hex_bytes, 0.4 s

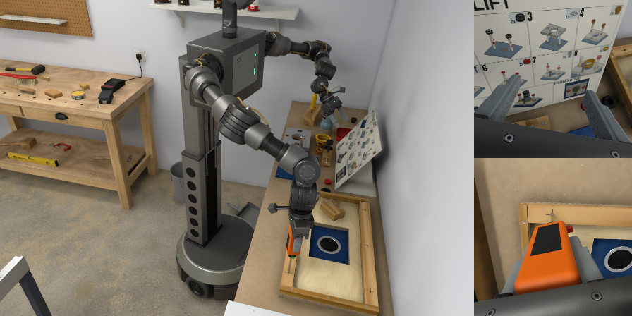R 211 867 784, 0 100 -1, -1 1 100, 42. L 529 801 1497, 55 71 -45, -63 0 -77, 80. Base. Camera 1064, 1 56 83, 100 -2 0

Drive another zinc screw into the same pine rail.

8077FF815800800800B6280080080080080080046F800800800
